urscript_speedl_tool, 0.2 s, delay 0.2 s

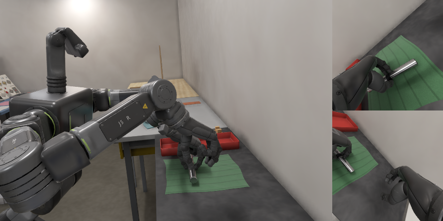R 63 305 652, 0 100 0, 95 0 32, 34, tips 15 22 124, 24 72 125, 7 72 125, -10 40 67, -21 40 60. L 53 421 880, 0 100 0, -100 0 -2, 19, tips 15 -29 124, 24 -63 126, 6 -63 126, -10 -42 56, -22 -42 51. Base. Camera 1269, -2 24 97, 100 9 0

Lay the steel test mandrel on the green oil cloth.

speedl(in_tool([0.000, 0.000, 0.000, 0.00, 0.00, 0.00]), a=5) # right
rq_move(165) # right
set_thumb([0.000, 0.000, 0.000]) # right
set_index([0.000, 0.000, 0.000]) # right
set_middle([0.000, 0.000, 0.000]) # right
set_ring([0.000, 0.000, 0.000]) # right
set_little([0.000, 0.000, 0.000]) # right
speedl(in_tool([0.001, -0.001, 0.005, 0.00, 0.00, 0.00]), a=5) # left
rq_move(244) # left
set_thumb([0.000, 0.000, 0.000]) # left
set_index([0.000, 0.000, 0.000]) # left
set_middle([0.000, 0.000, 0.000]) # left
set_ring([0.000, 0.000, 0.000]) # left
set_little([0.000, 0.000, 0.000]) # left
set_base([0.000, 0.000, 0.00])
